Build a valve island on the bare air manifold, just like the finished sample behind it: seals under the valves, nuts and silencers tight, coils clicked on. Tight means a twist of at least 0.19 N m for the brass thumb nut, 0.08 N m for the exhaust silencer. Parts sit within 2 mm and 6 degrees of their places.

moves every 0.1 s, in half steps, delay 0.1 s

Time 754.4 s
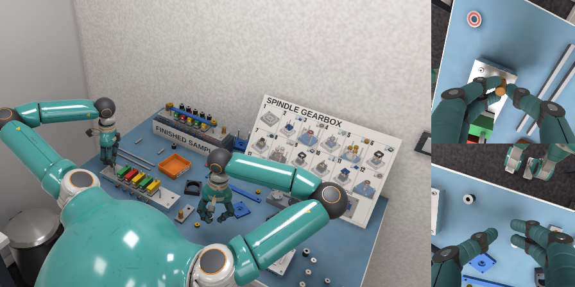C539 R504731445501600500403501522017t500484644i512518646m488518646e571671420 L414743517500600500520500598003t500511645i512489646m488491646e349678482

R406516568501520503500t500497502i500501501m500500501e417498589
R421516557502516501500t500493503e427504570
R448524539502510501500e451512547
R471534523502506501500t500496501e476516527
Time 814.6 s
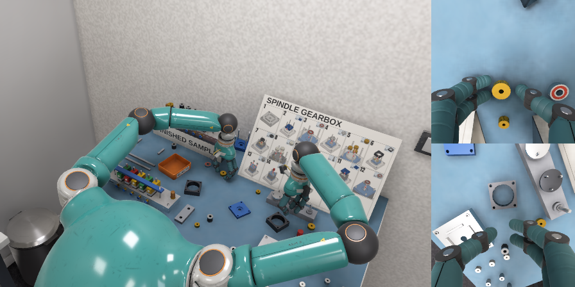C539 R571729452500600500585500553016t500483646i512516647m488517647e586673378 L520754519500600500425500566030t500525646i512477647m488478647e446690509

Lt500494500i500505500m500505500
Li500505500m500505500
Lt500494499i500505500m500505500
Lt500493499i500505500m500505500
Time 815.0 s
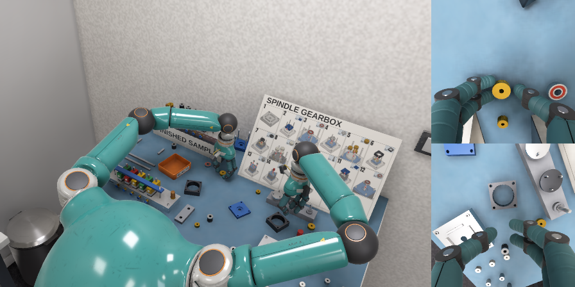C539 R571729452500600500585500553016t500483646i512516647m488517647e586673378 L519753519500600500425500566022t500523646i512483647m488483647e446690509

Lt500493499i500505500m500505500
Lt500499500i500501500m500505500
Lt500496498i500503499m500502499
Lt500492497i500505498m500504498
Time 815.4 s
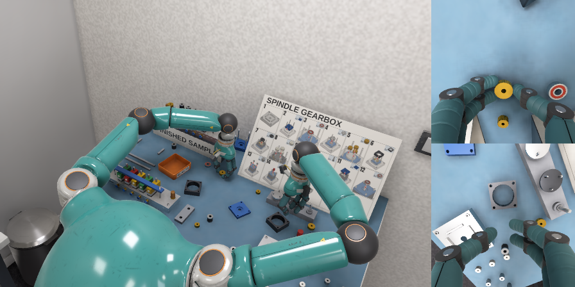C539 R571729452500600500585500553016t500483646i512516647m488517647e586673378 L520753519500600500425500566018t500521646i512486647m488486647e446690509

Lt500489496i500507497m500505497
L498486499
L494454498
L479432498m500506498
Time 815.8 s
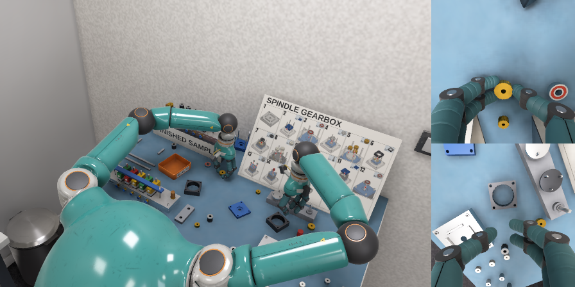C539 R571729452500600500585500553016t500483646i512516647m488517647e586673378 L519752519500600499425500566015t500519645i512487646m488486646e445688510

L453438494
L422448490
L397456489500496500500e395462520
L380462487500492500500
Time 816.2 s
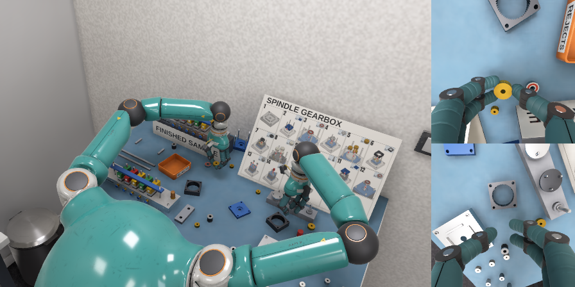C539 R572729452500600500585500553016t500483646i512516647m488517647e586673378 L510740518500600500425500566015t500519645i512487646m488486646e435682512

L375470484497486501500
L372478485497480501500
L370480485497476501500
L372482485499472502500
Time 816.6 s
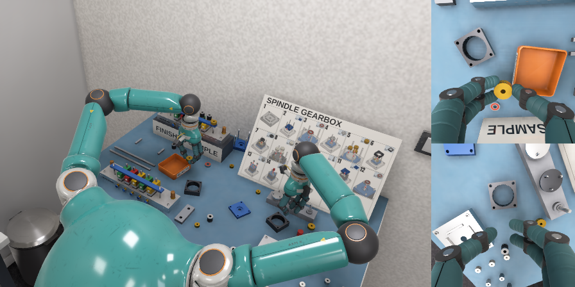C539 R571729452500600500585500553016t500483646i512516647m488517647e586672378 L480732514501600500417501556015t500519645i512487646m488486646e401676513

L372484485499470502500
L370486485497472501500
L372486485497472501500
L372486485499470502500
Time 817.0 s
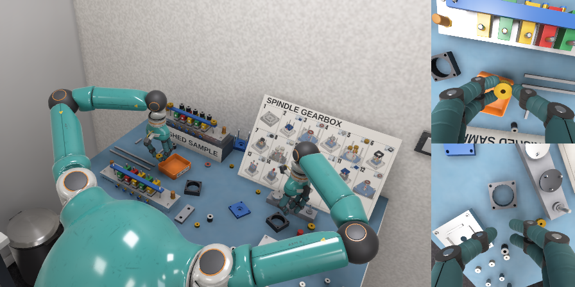C539 R571729452500600500585500553016t500483646i512516647m488517647e586672378 L456729511501600500408501540015t500519645i512487646m488486646e381675507

L370488485497470501500
L381490485497474501500
L398494487499478502500
L426508492499482502500
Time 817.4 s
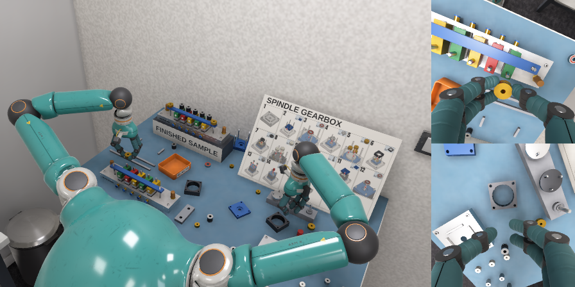C539 R571729452500600500585500553016t500483646i512516647m488517647e586672378 L426726508501600500402501518015t500519645i512487646m488486646e352678487

L457526495499490502500
L481530499499496502500e486512486
hold
hold
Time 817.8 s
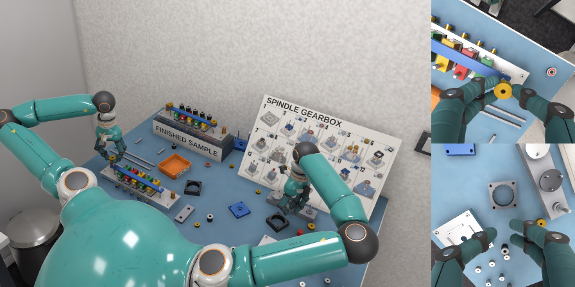C539 R571729452500600500585500553016t500483646i512516647m488517647e586673378 L418730507500600500401500511015t500519645i512487646m488486646e348680481

hold
L500500500
L500504500
L502508501
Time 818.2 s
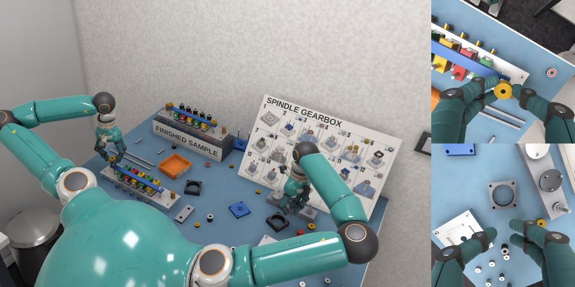C539 R571729452500600500585500553016t500483646i512516647m488517647e586673378 L418731507500600500401500511015t500519645i512487646m488486646e348680482

L503510499
L503510499
L502510501
L500510500
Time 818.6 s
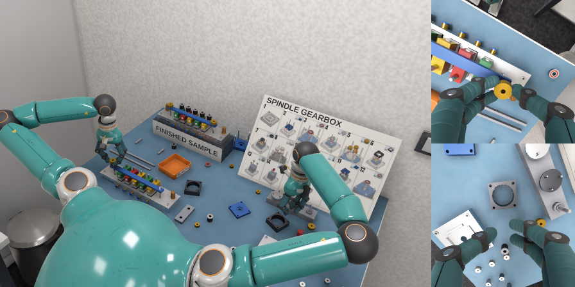C539 R571729452500600500585500553016t500483646i512516647m488517647e586673378 L418733507500600500401500511015t500519645i512487646m488486646e348680482

L500510500
L499496502m500507497
hold
hold
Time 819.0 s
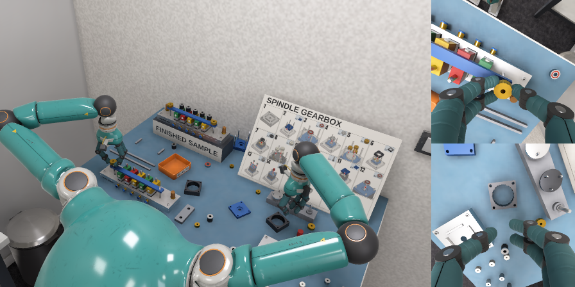C539 R571729452500600500585500553016t500483646i512516647m488517647e586673378 L418733507500600500401500511015t500519645i512487646m488486646e348680482

L500500500
hold
hold
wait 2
L498504499
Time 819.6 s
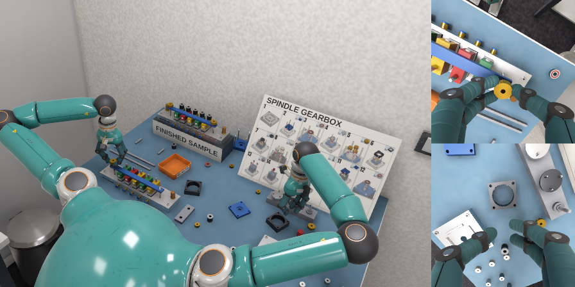C539 R571729452500600500585500553016t500483646i512516647m488517647e586673378 L418733507500600500401500511015t500519645i512487646m488487646e348680482

L498508499
L500510500
L500510500
L500508500
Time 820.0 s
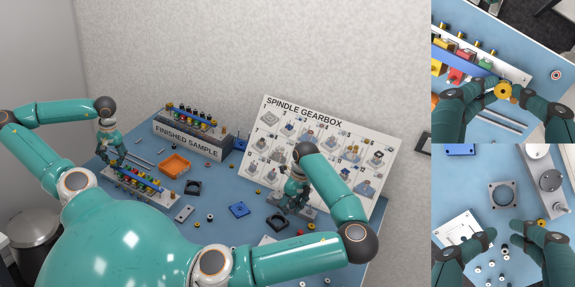C539 R571729452500600500585500553016t500483646i512516647m488517647e586673378 L418735506500600500401500511014t500519645i512487646m488487646e348680482

L500500500
hold
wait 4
R508500501500476500500t500497500i500503500m500502500
R518500503500450500500t500491500i500508500m500508500
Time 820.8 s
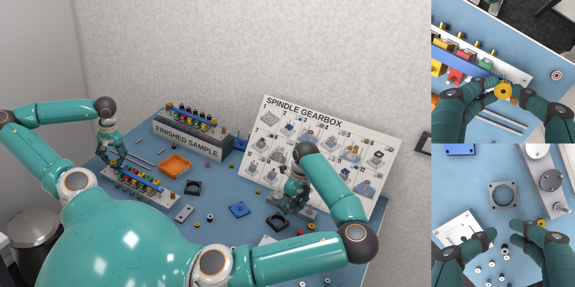C539 R571729452500600500585500553016t500483646i512516647m488517647e586673378 L418735506500600500401500511014t500519645i512487646m488487646e348680482

R524500505500434500500i500508500
R526500506500426500500
R526502504500420500500
R528502505500418500500e500500500
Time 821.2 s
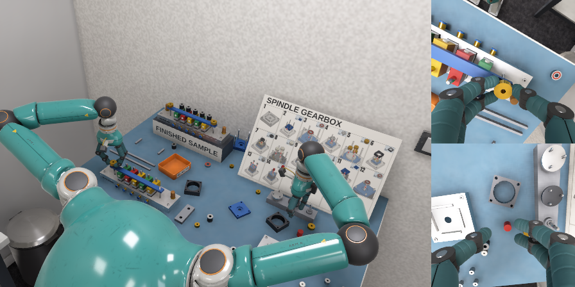C539 R577729453500600500547500588032t500475646i512524647m488524647e587675378 L418735506500600500401500511014t500519645i512487646m488487646e348680482

R528500505501418498500
R527498507501418498500
R528502505498420499500
R528502505500420500500 L499500502
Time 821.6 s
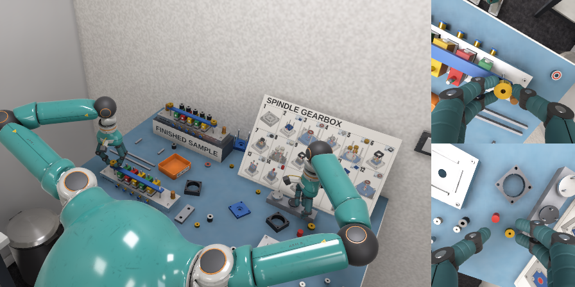C539 R583729454500600500487500599033t500474646i512524647m488524647e587676379 L418735506500600500401500511014t500519645i512487646m488487646e348680482

R526500504500420500500
R526500504501420498500
R527502507501418498500e500500506
R527502507500420500500
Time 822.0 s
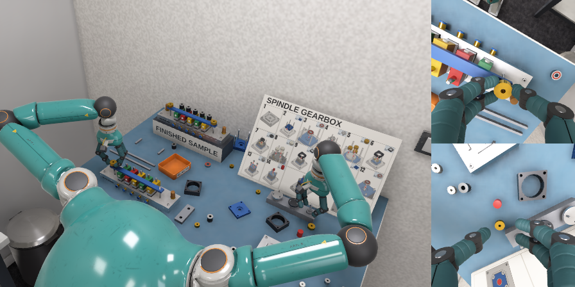C539 R589729455500600500434500575033t500474646i512524647m488524647e588677380 L418735506500600500401500511014t500519645i512487646m488487646e348680482

R526504506500424500500
R524514505501432498500
R518538503499448497500
R510558502500466500500
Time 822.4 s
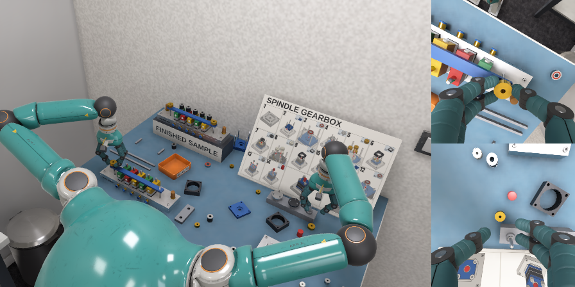C539 R594732456500600500405500531033t500474646i512524647m488524647e588680381 L418735506500600500401500511015t500519645i512487646m488487646e348680482

R504568501500482500500
R502564501
R500538500e501504503
R500514500
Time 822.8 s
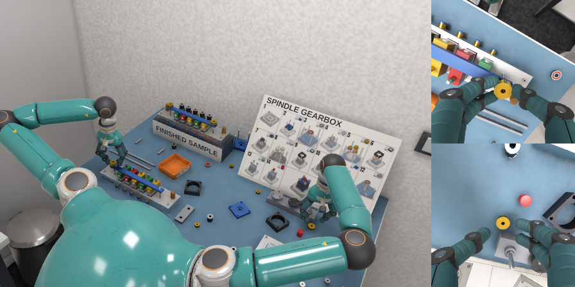C539 R595744456500600500402500520033t500474646i512524647m488524647e589683381 L418735506500600500401500511015t500519645i512487646m488487646e348680482

hold
hold
R503516503
R504532506
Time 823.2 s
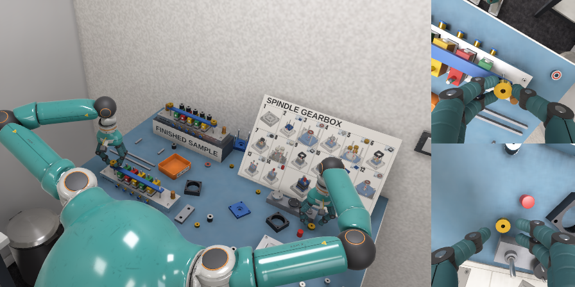C539 R595746456500600500402500520033t500474646i512524647m488524647e589683381 L418735506500600500401500511015t500519645i512487646m488487646e348680482

R503538503
R502532501
R500520500
hold
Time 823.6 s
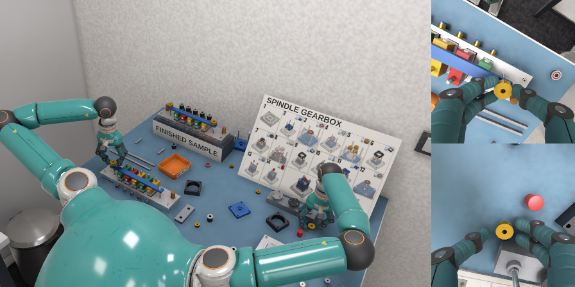C539 R596753457500600500402500520033t500474646i512524647m488524647e590686382 L418735506500600500401500511015t500519645i512487646m488487646e348680482

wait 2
R500502500t500505500i500496500m500496500
Rt500506500i500495500m500495500
Rm500495500
Rt500506500i500494500m500495500
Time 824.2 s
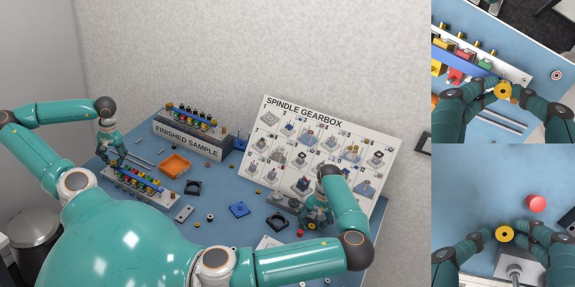C539 R596754457500600500402500520027t500478646i512522647m488521647e590686382 L418735506500600500401500511015t500518645i512487646m488487646e348680482

Rt500506500i500495500m500495500
Rt500507499i500495500m500495500
Rt500507499i500494500m500495500
Rt500503499i500499500m500499500
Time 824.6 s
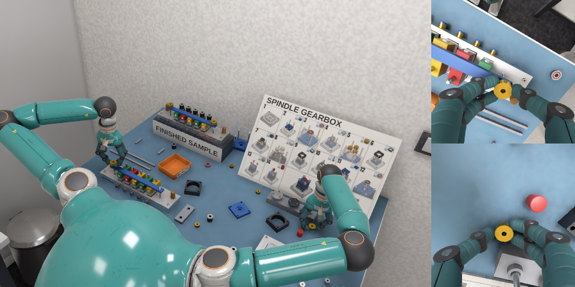C539 R596754457501600500402501520019t500481646i512517647m488517647e590686382 L418735506500600500401500511015t500519645i512487646m488487646e348680482

Rt500506498i500497499m500497499
Rt500509496i500495497m500494497
R499498502t500511496i500493497m500493497
R499468502
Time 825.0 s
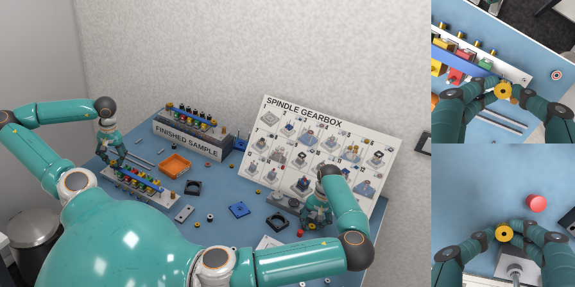C539 R596754457500600500402500520017t500482646i512516647m488516647e590686382 L418735506500600500401500511015t500519645i512487646m488487646e348680482

R500434500m500493498
R498416499 Lt500493498i500507497m500506498
R498416499
R490420503500496500500e492472503
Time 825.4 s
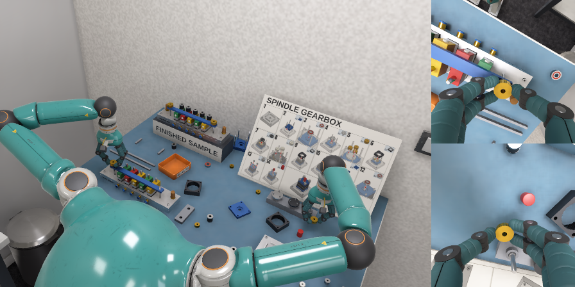C539 R596742457500600500402500520016t500483646i512516646m488516647e589683382 L418735506500600500401500511015t500519645i512487646m488487646e348680482

R476432506500488500500e492472510
R451454508500472500500e494480510
R426478513500456500500e495488513
R400492518498440499500
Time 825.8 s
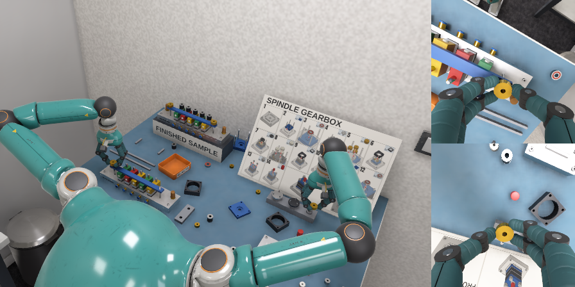C539 R590728458500600500400500510016t500483646i512516646m488516647e588677383 L418735506500600500401500511015t500519645i512487646m488487646e348680482

R382496521498430499500
R374498523500426500500
R373500522500424500500e487494553
R373500522499424502500t500509497m500492497e481492563
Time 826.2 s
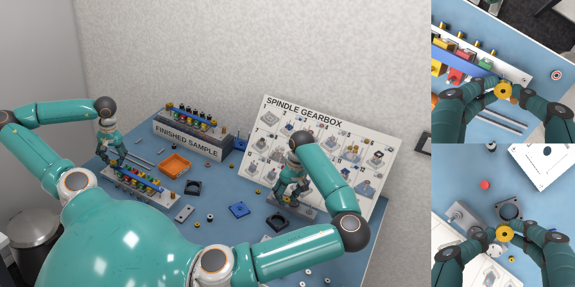C539 R566726462501600500408501461016t500483646i512516646m488516647e586676390 L418735506500600500401500511015t500519645i512487646m488487646e348680482

R373498522499426502500e474488571
R373500522500426500500e469492576
R373498522500426500500e460492583
R374500525500424500500e452494586
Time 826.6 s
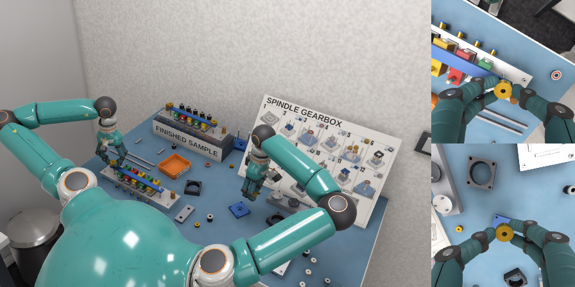C539 R535726467501600500449500414016t500483646i512516646m488516647e579674409 L418735506500600500401500511015t500519645i512487646m488487646e348680482

R374498523500426500500
R373498522499426502500
R374498523499426502500
R374500525500426500500e415498582
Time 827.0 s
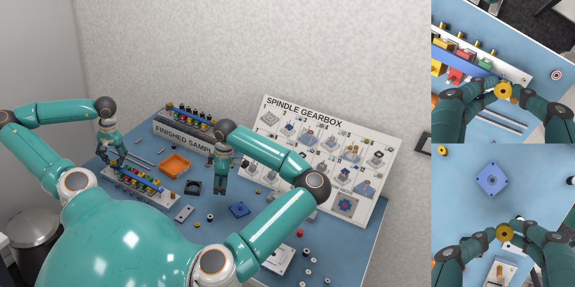C539 R508726472500600500503500400016t500483646i512516646m488516647e565674429 L418735506500600500401500511015t500519645i512487646m488487646e348680482

R376500524500426500500e407496575
R374498523500426500500e407502566
R377498522501428503500e401504559
R393502520501436503500
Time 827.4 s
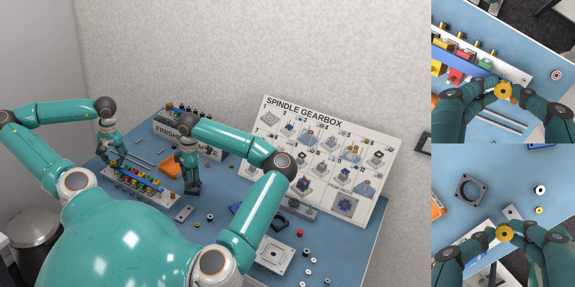C539 R484726476501600500550499413016t500483646i512516646m488516647e549674441 L418735506500600500401500511015t500519645i512487646m488487646e348680482

R412506516500446500500
R442520509500466500500
R470532505502482501500
R490524503
